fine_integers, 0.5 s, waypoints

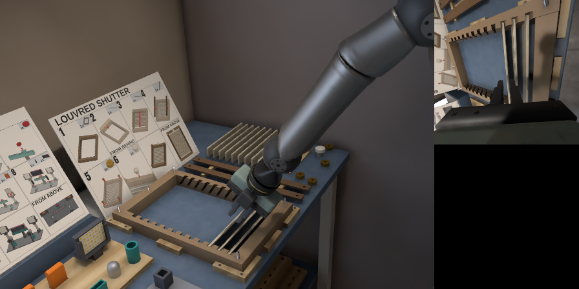R 562 146 869, 53 -2 -85, -85 0 -53, 14. Base. Camera 118 818 1459, 52 -73 -45, -83 -55 -8
56182,14627,86864,-19044,19119,-5679,1374,0,0,0

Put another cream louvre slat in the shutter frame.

61120,-2900,88243,-21147,20945,-4039,1374,-4,-6,0
